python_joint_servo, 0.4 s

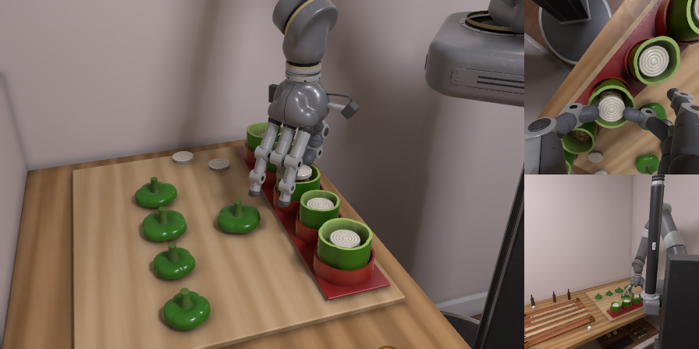R joints -21 34 17 135 -41 17 -13, 351 225 92, 0 2 -100, 17 99 2, 36, tips 0 -31 158, 30 100 174, 0 28 160, -30 100 174. Torso joints 912. Base. Camera 62 1021 569, 36 -79 -50, -91 -41 -1
arm.servo_j([-0.360, 0.586, 0.304, 2.360, -0.716, 0.294, -0.233])
arm.gripper.move(0.036)
arm.move_thumb(0.000, -0.031, 0.158)
arm.move_index(0.030, 0.100, 0.174)
arm.move_middle(0.000, 0.028, 0.160)
arm.move_ring(-0.030, 0.100, 0.174)
torso.move(0.912)
base.move(0.000, 0.000, 0.000)

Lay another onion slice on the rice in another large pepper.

arm.gripper.move(0.043)
arm.move_thumb(0.000, -0.035, 0.158)
arm.move_index(0.030, 0.100, 0.173)
arm.move_middle(0.000, 0.033, 0.160)
arm.move_ring(-0.030, 0.101, 0.174)
